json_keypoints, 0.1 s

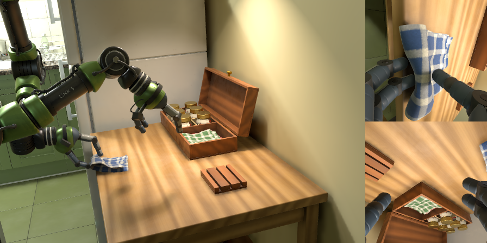R 465 -121 173, 26 34 -90, -79 62 0, 93, tips 0 -55 145, 12 54 146, -12 55 146. L 279 72 35, 73 -1 -69, 69 0 73, 25, tips 0 17 144, 12 -32 148, -12 -19 146. Base. Camera 263 -1073 522, 26 91 -33, 95 -29 -7
{"right": {"points": [433.9, -161.3, 281.0, 509.8, -155.3, 172.4, 420.9, -85.8, 172.8], "thumb": [0.0, -55.3, 145.3], "index": [11.5, 54.4, 146.4], "middle": [-11.5, 54.7, 146.3]}, "left": {"points": [191.2, 73.3, 117.8, 294.0, 72.4, 51.9, 263.2, 72.4, 19.1], "thumb": [0.0, 16.6, 144.1], "index": [11.5, -31.9, 148.2], "middle": [-11.5, -19.1, 145.6]}, "base": [0.0, 0.0, 0.000]}

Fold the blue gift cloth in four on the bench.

{"right": {"points": [434.7, -161.3, 280.7, 510.5, -155.4, 172.0, 421.5, -85.8, 172.4], "thumb": [0.0, -54.8, 145.3], "index": [11.5, 54.7, 146.5], "middle": [-11.5, 54.7, 146.4]}, "left": {"points": [193.1, 73.0, 116.8, 292.7, 72.1, 48.1, 272.5, 72.2, 25.5], "thumb": [0.0, 16.2, 144.2], "index": [11.5, -17.3, 145.2], "middle": [-11.5, -18.5, 145.4]}, "base": [0.2, 0.0, 0.000]}
